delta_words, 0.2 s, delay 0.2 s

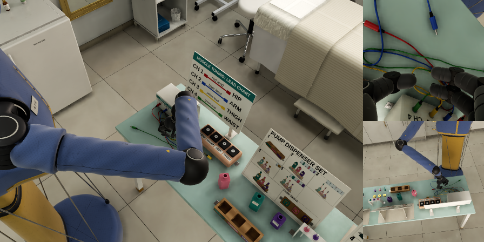R -43 1431 980, -15 98 16, -95 -18 25, 21, tips 0 -23 159, 15 21 160, -15 21 160. Base. Camera 2337, 0 80 60, 100 0 0

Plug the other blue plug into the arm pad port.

R left 18 down 14 near 65 tipnear 2 ccw 15 tipright 6 open 1t500500500i500500500m500501500 B500500500
